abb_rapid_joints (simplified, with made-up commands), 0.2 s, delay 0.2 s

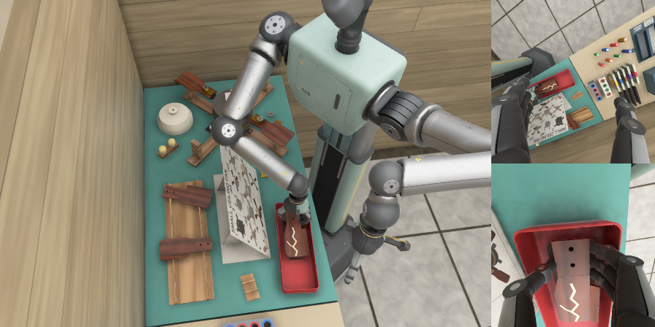R joints 64 -8 -124 94 -61 -28 53, 254 67 39, 0 1 -100, -75 66 0, 49, tips 0 -35 145, 23 32 147, 0 32 147, -23 32 147. L joints 161 60 -146 122 -84 30 -23, 407 383 499, 0 0 -100, 94 35 0, 126, tips 0 76 145, 23 -74 147, 0 -74 147, -23 -74 147. Torso joints 925. Base. Camera 915 502 1565, -38 -41 -83, -72 69 0
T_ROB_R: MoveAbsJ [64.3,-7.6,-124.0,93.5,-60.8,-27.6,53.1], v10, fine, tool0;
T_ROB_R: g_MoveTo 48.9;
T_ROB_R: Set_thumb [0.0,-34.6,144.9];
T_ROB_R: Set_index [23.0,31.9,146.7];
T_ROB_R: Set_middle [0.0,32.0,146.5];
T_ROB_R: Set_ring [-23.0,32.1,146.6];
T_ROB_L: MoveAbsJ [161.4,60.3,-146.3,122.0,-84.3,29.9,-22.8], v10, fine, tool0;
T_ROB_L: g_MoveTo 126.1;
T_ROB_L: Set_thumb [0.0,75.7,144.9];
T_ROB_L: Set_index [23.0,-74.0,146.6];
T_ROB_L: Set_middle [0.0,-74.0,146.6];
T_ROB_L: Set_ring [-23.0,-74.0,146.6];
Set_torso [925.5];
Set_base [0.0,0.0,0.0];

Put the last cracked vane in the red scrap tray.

T_ROB_R: MoveAbsJ [63.8,-7.7,-124.4,92.7,-60.1,-27.8,52.4], v20, fine, tool0;
T_ROB_R: g_MoveTo 34.2;
T_ROB_R: Set_thumb [0.0,-19.6,142.0];
T_ROB_R: Set_index [23.0,23.5,145.4];
T_ROB_R: Set_middle [0.0,23.6,145.5];
T_ROB_R: Set_ring [-23.0,23.6,145.3];
